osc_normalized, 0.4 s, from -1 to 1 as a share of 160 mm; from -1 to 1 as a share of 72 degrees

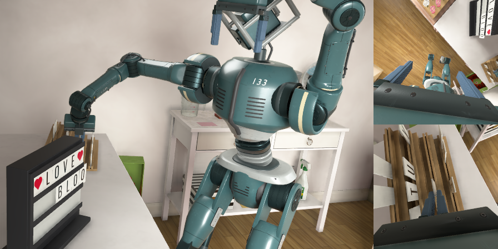R 273 -590 80, -33 -37 -86, -75 66 0, 7. L 399 121 556, 0 0 -100, 0 -100 0, 110. Base. Camera 1288 646 637, -78 -56 -28, -61 79 11

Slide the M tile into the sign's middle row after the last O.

[0.001, 0.000, 0.046, 0.000, 0.000, 0.000, 1.00, 0.000, 0.000, 0.000, 0.000, 0.000, 0.000, -1.00, 0.000, 0.000, 0.000]
